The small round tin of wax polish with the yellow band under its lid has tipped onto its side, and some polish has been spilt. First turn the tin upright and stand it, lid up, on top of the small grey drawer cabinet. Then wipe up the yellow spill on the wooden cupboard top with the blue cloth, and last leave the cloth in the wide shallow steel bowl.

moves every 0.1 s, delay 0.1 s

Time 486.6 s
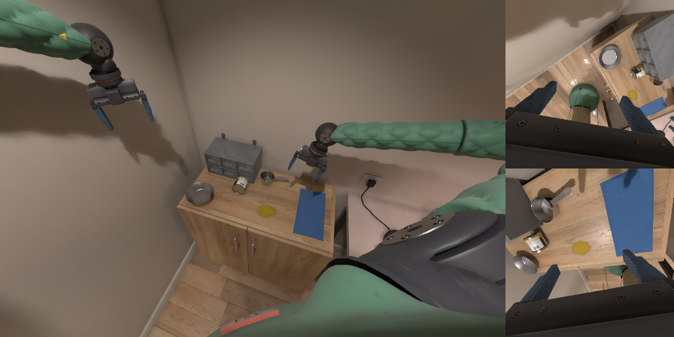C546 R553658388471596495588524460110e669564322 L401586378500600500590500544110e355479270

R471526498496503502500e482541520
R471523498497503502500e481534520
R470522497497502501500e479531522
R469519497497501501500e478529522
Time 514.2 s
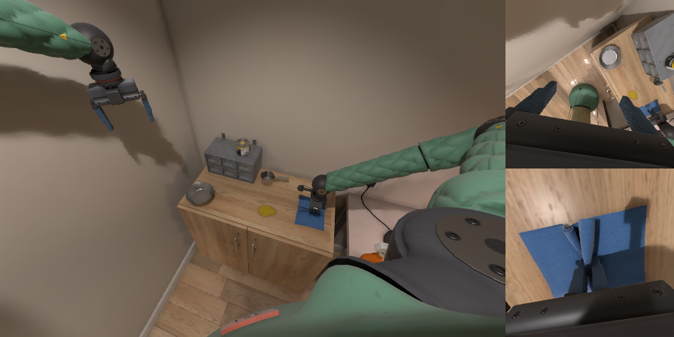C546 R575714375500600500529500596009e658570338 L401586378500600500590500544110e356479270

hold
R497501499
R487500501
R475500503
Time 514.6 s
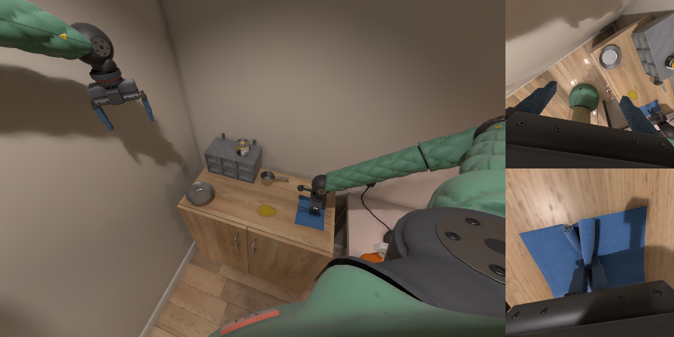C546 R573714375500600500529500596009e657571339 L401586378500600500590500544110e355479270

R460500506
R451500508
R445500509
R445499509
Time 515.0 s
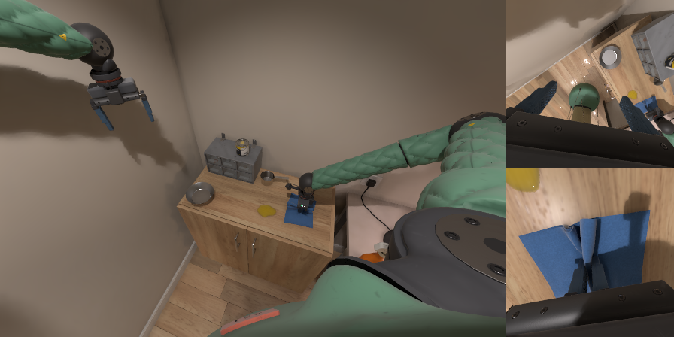C546 R556714378500600500529500596009e646575349 L401586378500600500590500544110e356479270

R445499509
R447500508
R446499508
R453499507
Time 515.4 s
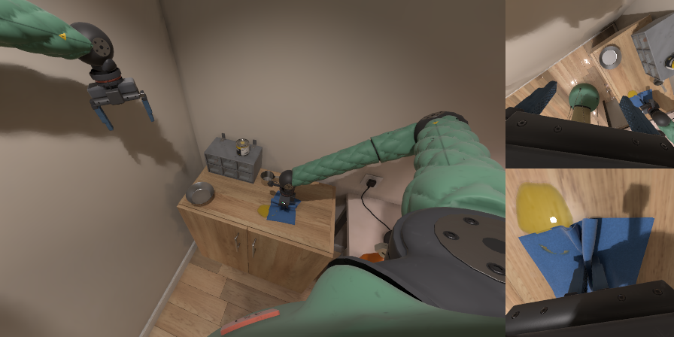C546 R534713382500600500529500596009e632581360 L402586377500600500590500544110e356479269

R470500504
hold
R499499498
L501498498
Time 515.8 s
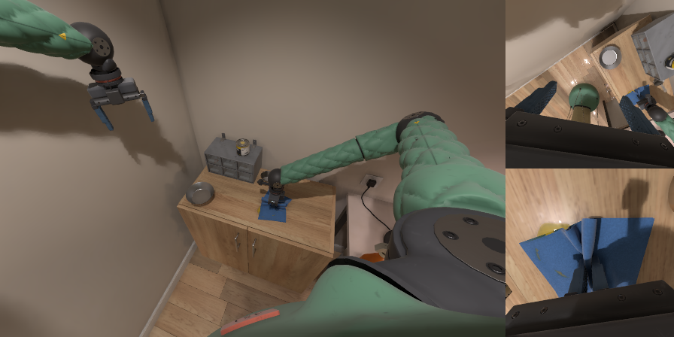C546 R527713383500600500529500596009e627583363 L402586377500600500590500544110e356478269

R499500498
R492500494 L499499498
R485500489
R481500479
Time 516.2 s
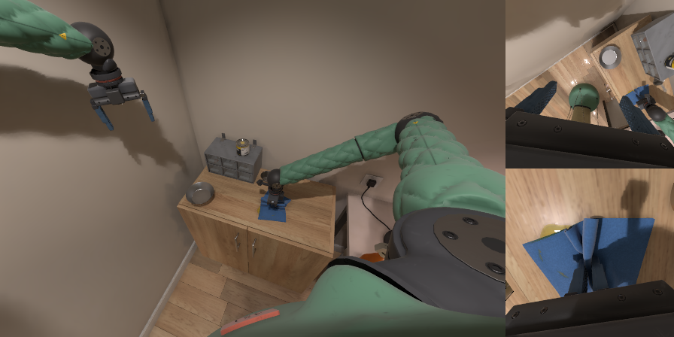C546 R525713382500600500529500596009e626584364 L402586377500600500590500544110e356479270

R482500471
R485501465
R490501464
R496501469
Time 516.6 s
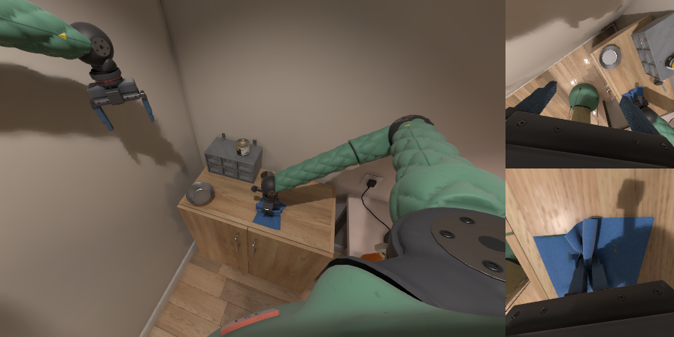C546 R519713372500600500529500596009e623587365 L402586377500600500590500544110e356479269

R501501477500500500500
R507501491 L500499499
R511501504
R513501518
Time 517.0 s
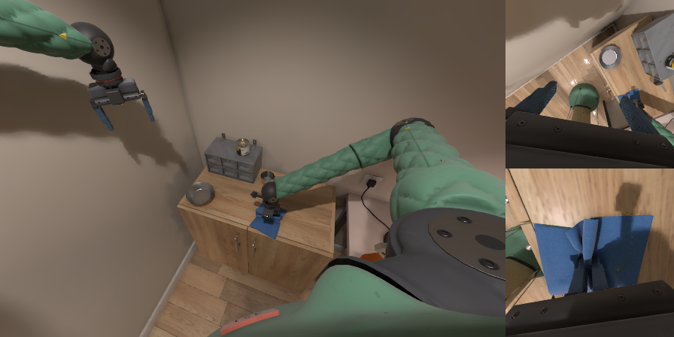C546 R519713365499600500529500596009e624588364 L402586377500600500590500544110e356479270

R513501529
R510501535
R506500536
R500500530
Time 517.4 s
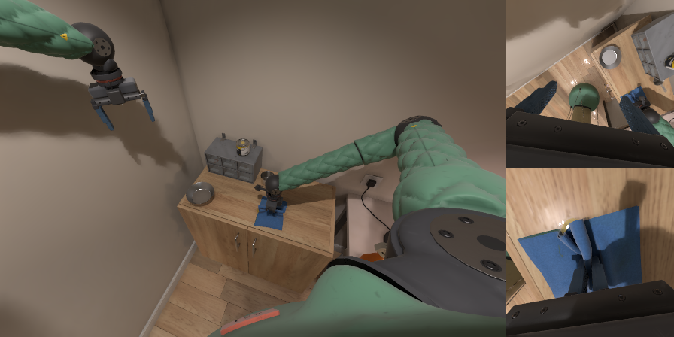C546 R524714377499600500529500596009e627586363 L402586378500600500590500544110e356479270

R494500522
R488500508
R484500495
R482500481
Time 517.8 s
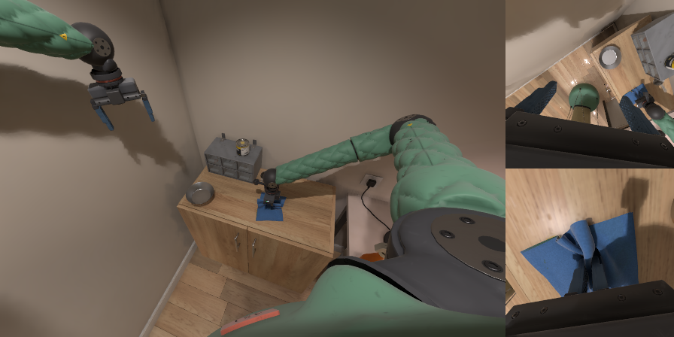C546 R520713383500600500529500596009e623587365 L402586377500600500590500544110e356479270

R481500471
R484500464
R489500465
R496500470
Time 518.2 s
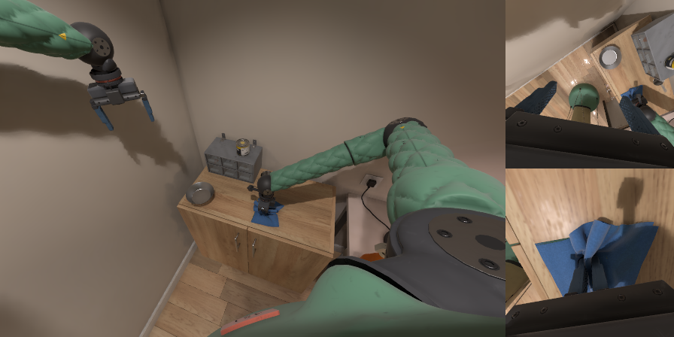C546 R514713373500600501529499596009e621589366 L402586377500600500590500544110e356479269

R501501478
R507501491
R511501503
R514501518
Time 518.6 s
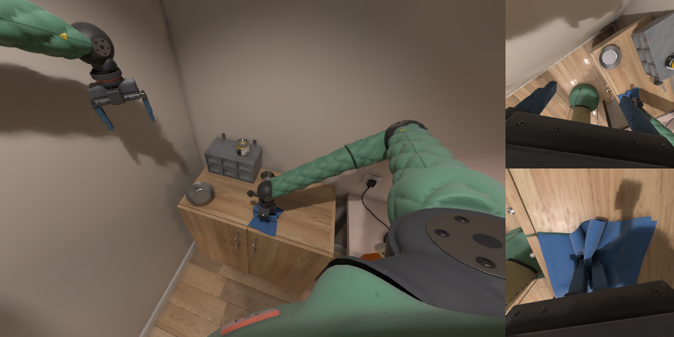C546 R515713367499600501529500596009e622591365 L402586377500600500590500544110e356479270

R513501529
R510500535
R506500536
R500500531
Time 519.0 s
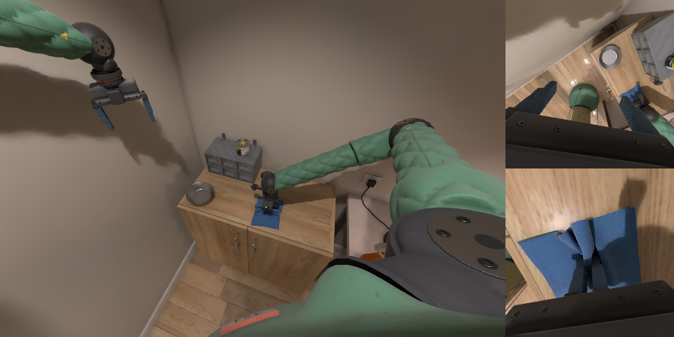C546 R519713378500600500529500596009e624589364 L402586378500600500590500544110e356479270

R494500522
R488500508
R483500496
R481500481
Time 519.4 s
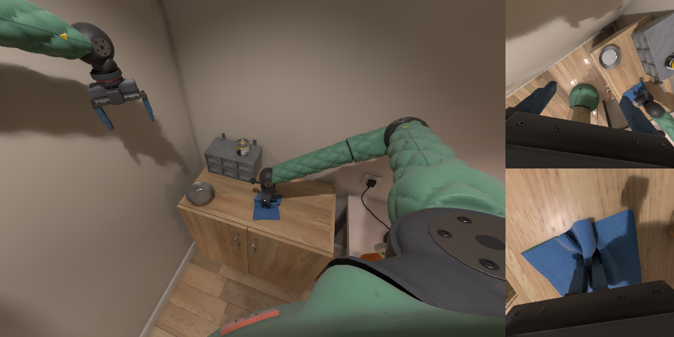C546 R517713385500600500529500596009e621589366 L402586378500600500590500544110e356479270

R482500470
R485500464
R489500463
R496501470
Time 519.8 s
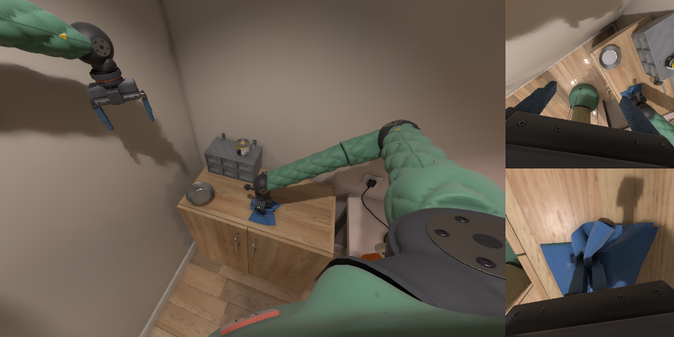C546 R510713374500600501529499596009e618592367 L402586377500600500590500544110e356479269

R501501478
R507501491
R511501504
R514501518
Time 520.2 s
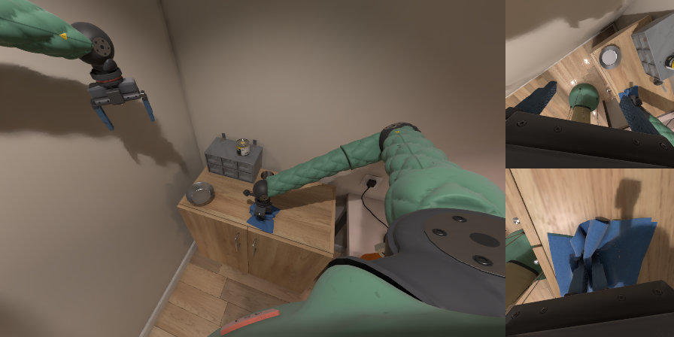C546 R511713368499600501529500596009e619594366 L402586377500600500590500544110e356479270

R513501529
R510501535
R506501537
R500500531
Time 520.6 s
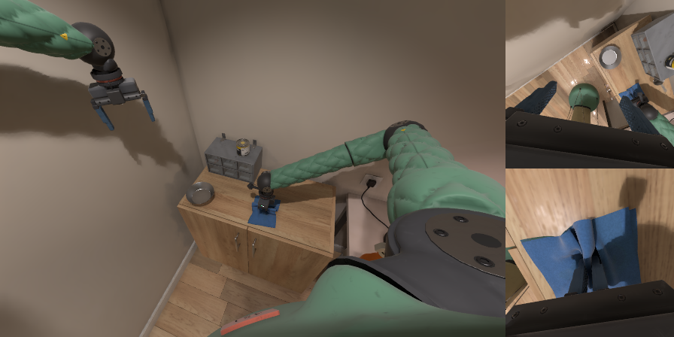C546 R515714381500600500529500596009e621591366 L402586378500600500590500544110e356479270

R494500523
R488500508
R485500495
R488500479
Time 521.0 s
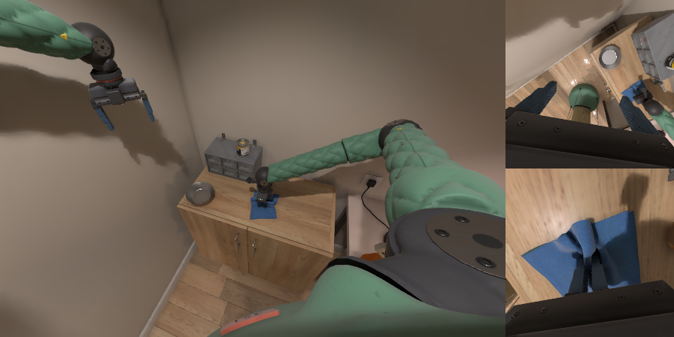C546 R511713386500600500529500596009e618592367 L402586377500600500590500544110e356479270

R492500468
R492500462
R489500463
R489501471
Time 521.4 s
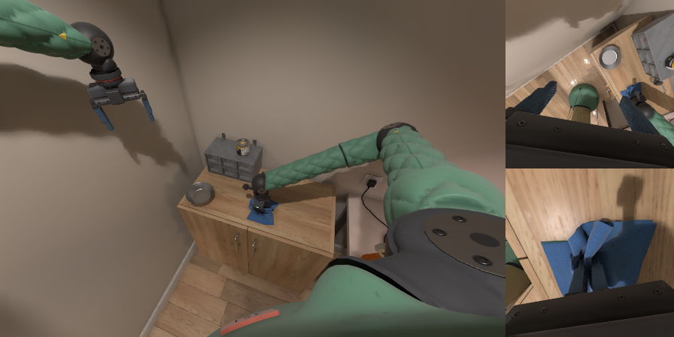C546 R508713375500600501529499596008e618594366 L402586377500600500590500544110e356479269

R491501481
R491501499
R490501515
R487501526
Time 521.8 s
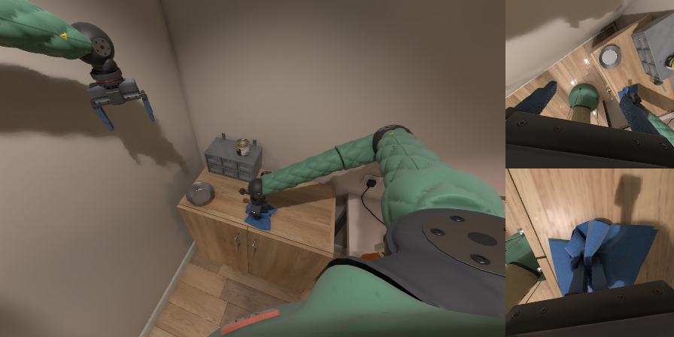C546 R505714371500600500529500596008e615596367 L402586378500600500590500544110e356479270

R487500528
R491500518
R496500507
hold
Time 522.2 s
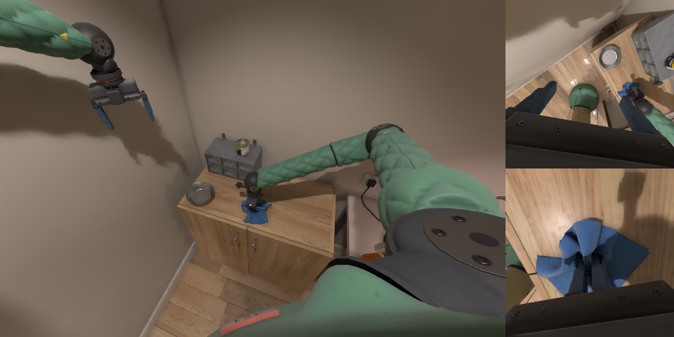C546 R501713379500600500529500596008e611597369 L402586378500600500590500544110e357479270

R500500500
R499499500
R494491501
R487480503
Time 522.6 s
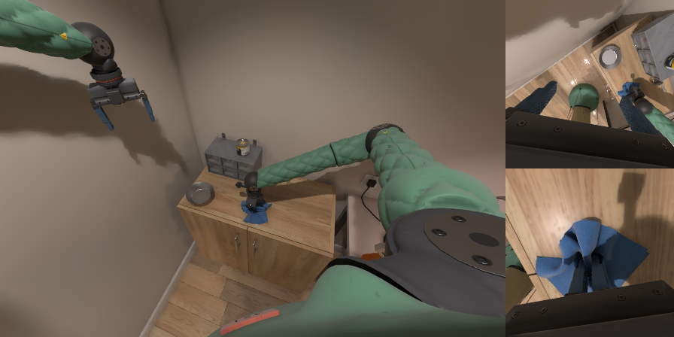C546 R500713380500600500529500596008e610597369 L402586377500600500590500544110e356479270

R478466505e485489511
R472457506e482486513
R468451507e479485514 L499498497
R468451506500500500500e478488513
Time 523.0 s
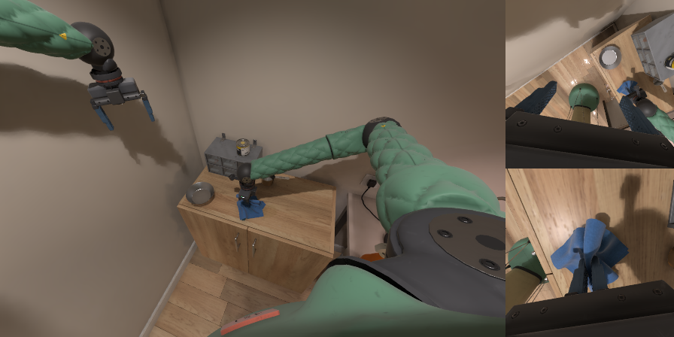C546 R490698382500600500529500596008e606591373 L402586377500600500590500544110e356479269

R467452507e475487514
R465455508e471487515
R460463510
R454469512
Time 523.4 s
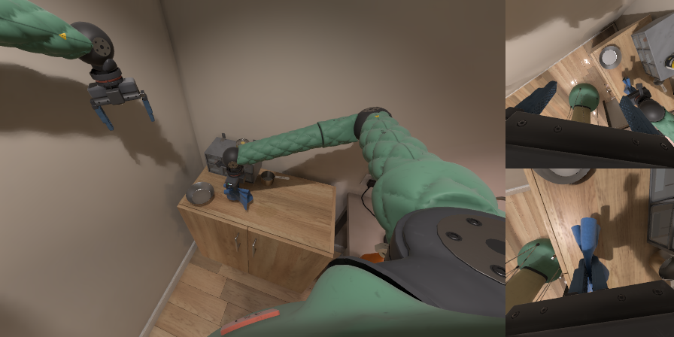C546 R475680386499600501529500596008e596585379 L402586377500600500590500544110e356478269

R450478512
R447486512
R446492512e444504511
R444495513e441504509
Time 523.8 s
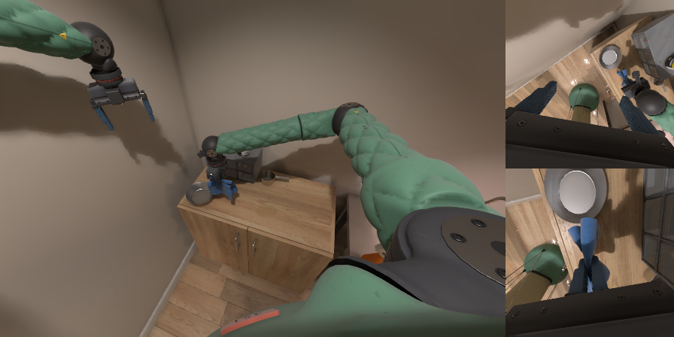C546 R458674391500600500529500596008e582585382 L402586377500600500590500544110e357478269

R445495514e441506506
R448496512e443507503
R458497510e452506501
R469497507e462504500 L501498498
